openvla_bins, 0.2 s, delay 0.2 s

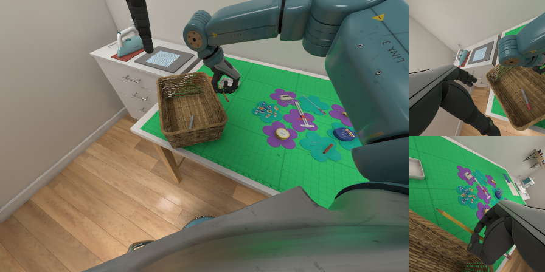R 74 -159 522, -7 64 77, 99 -2 12, 0, tips 18 36 106, 19 53 108, 7 44 65. L -112 -195 257, 0 58 81, 32 77 -55, 96, tips 15 12 123, 21 -106 124, 4 -106 125. Camera 498, 0 -58 -81

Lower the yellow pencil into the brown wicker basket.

95 121 145 132 93 95 1 128 128 128 128 128 128 128 128 128 128 128 128 128 128 128 255 128 128 128 128 128 128 128 128 128
